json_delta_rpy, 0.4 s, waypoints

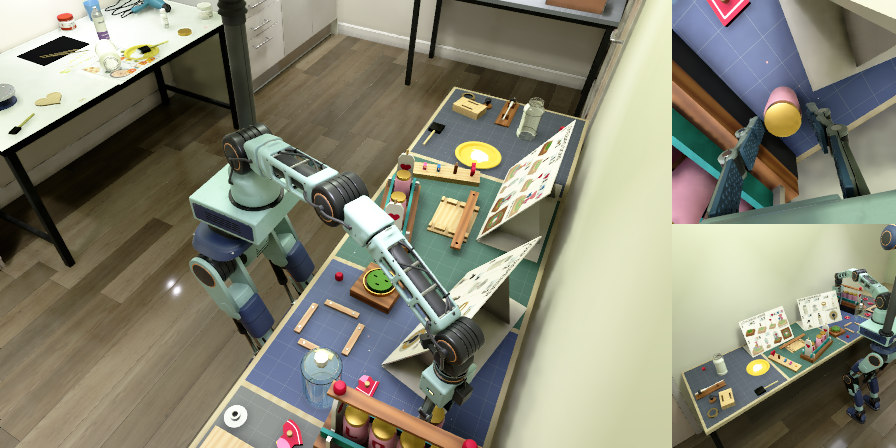R 668 -265 103, 0 0 -100, 38 92 0, 61. Base. Camera 702 -795 1141, -34 63 -70, 88 48 1

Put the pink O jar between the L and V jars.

{"arm": {"position": {"x": 0.0, "y": 0.0, "z": 0.4}, "rotation": {"roll": 0.1, "pitch": -0.3, "yaw": -0.7}, "grip": 0.14}, "base": {"forward": 0.0, "left": 0.4, "turn_left": 0.0}}
